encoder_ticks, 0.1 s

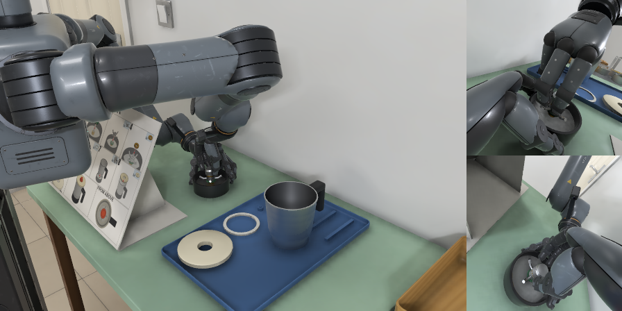R joints 92 30 -104 105 104 -24 -23, 414 136 65, 0 0 -100, -23 97 0, 30, tips 16 23 123, 26 71 124, 6 68 124, -13 41 57. L joints 47 77 -104 108 39 31 76, 421 148 24, -27 -79 -55, -92 38 -10, 92, tips 16 7 123, 29 -104 124, 6 -98 125, -14 -43 56. Torso joints 673. Base. Camera 140 -845 618, 29 84 -45, 94 -35 -4
3094,2386,865,3242,3226,1780,1783,30,16,23,123,26,71,124,6,68,124,-13,41,57,2579,2929,868,3279,2486,2403,2907,92,16,7,123,29,-104,124,6,-98,125,-14,-43,56,673,0,0,2048

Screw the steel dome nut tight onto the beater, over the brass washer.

2964,2359,1017,3145,3292,1557,1508,28,17,26,122,26,71,124,6,70,124,-13,41,57,2574,2919,867,3268,2490,2402,2904,78,17,-18,125,28,-94,127,6,-90,125,-13,-43,56,677,0,0,2048
